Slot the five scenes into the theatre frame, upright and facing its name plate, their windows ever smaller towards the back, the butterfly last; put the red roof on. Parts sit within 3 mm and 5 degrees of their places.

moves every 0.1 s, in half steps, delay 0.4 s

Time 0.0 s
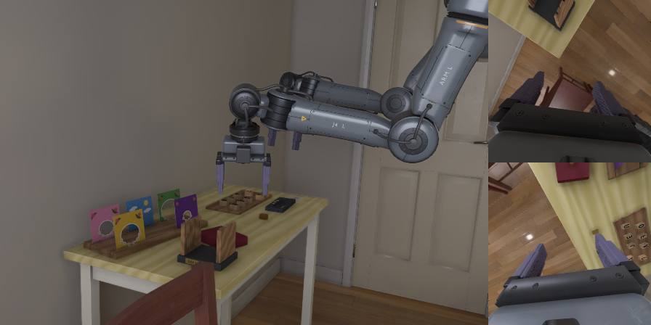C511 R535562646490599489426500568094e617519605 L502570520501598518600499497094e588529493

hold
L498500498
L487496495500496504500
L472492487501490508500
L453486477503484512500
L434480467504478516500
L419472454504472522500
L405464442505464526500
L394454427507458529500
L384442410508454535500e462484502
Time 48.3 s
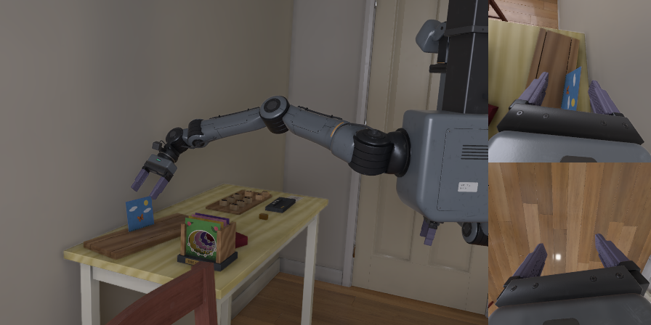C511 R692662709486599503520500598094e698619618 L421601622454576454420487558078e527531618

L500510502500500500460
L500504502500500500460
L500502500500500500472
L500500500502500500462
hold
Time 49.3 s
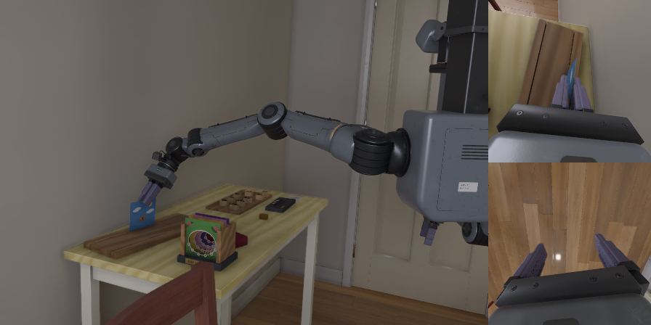C511 R692662709486599503520500598094e698619618 L421609622454576454420487558005e526536618

L504462496498502500500
L506434497498510498500
L508412497500520498500
L512400495498532498500
L519402488496542496500
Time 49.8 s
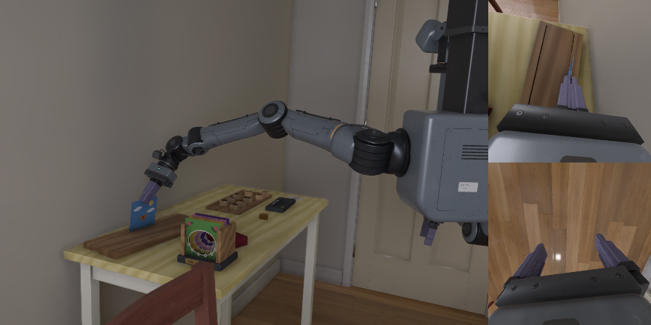C511 R692662709486599503520500598094e698619618 L421606622454576454420487558001e526535618

L539418474496548496500
L560438457496550496500
L575462448496548496500
L583480445496548498500
L584492443496548498500e568440481
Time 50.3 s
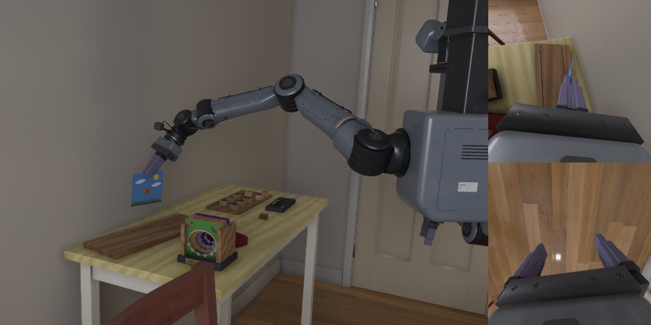C511 R692662709486599503520500598094e698619618 L425582620444576467439490579001e537514620

L584498443496548498500
L584500443496548498500
L584502443494548499500
L586502443494548499500
L586502443494548499500e513450436
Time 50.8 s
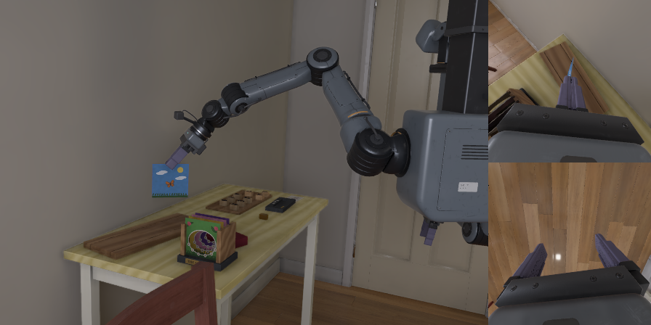C511 R692662709486599503520500598094e698619618 L446574606436576493482494598001e560493617

L585504445496546498500e506448427
L579506447496538498500
L556512462496524498500e493484471
L532518479498510498500e485506506
L513514491e485510512
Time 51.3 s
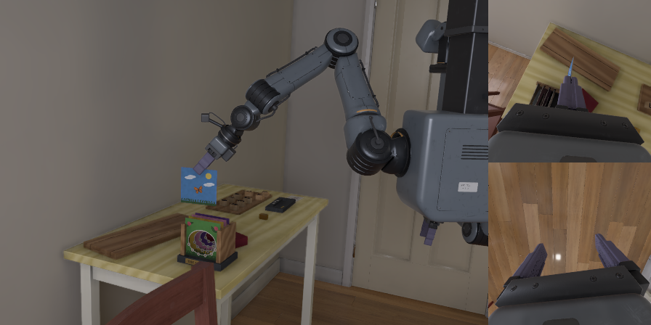C511 R692662709486599503520500598094e698619618 L470573590438576519527499596001e569480606

L504506496e494504505
Le498502500
hold
hold
hold
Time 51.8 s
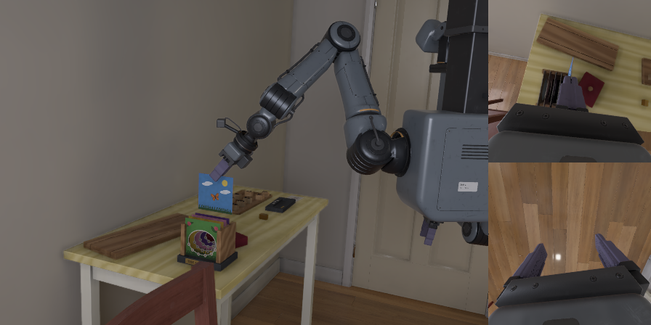C511 R692661709486599503520500598094e698619618 L480576583441577526541500591001e568476599

hold
L502514500498500502500
L502526500
L502528500498500502500
L500528500
L500532500
L500538500
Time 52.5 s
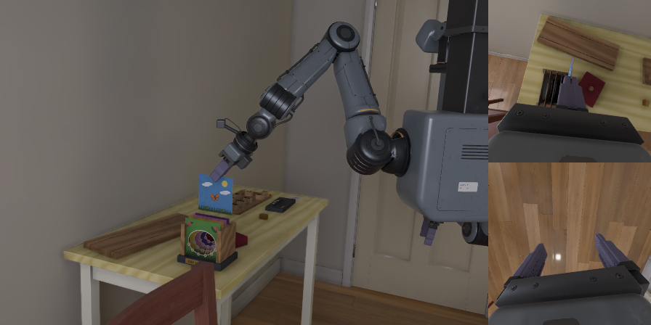C511 R692662709486599503520500598094e698619618 L481578583441577526541501591001e566477600

L500552500
L500568500e438526499
L502574500
L502568500
L500548498
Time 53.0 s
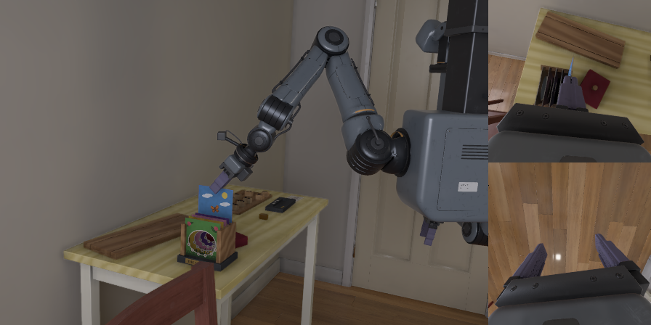C511 R692662709486599503520500598094e698619618 L481586583441576525541502591001e560480602

L500526500
L500512500
hold
hold
hold
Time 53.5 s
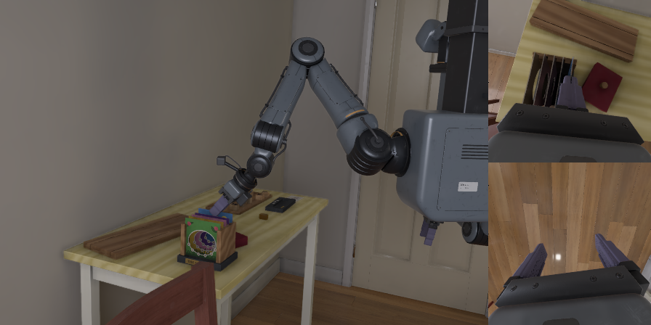C511 R692662709486599503520500598094e698619618 L481604583441576525541502591001e543489602

L500500500500500500510
L500500500500500500509
hold
hold
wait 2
L500492500
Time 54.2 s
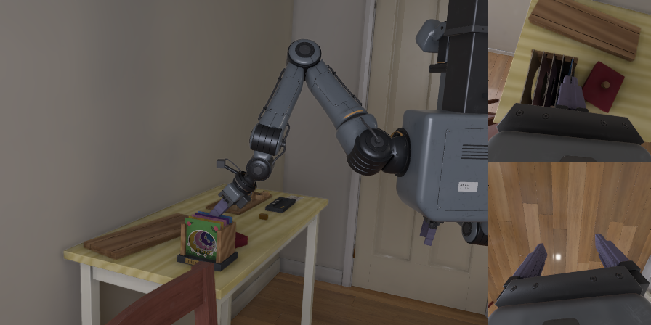C511 R692662709486599503520500598094e698619618 L481605583441577525541502591006e542489602

L500478500
L501460512500502500500
L506446534500508500500
L508456561502514500540e564476513
L511486585502518498540e549494523
L512520591500520498540e519516532
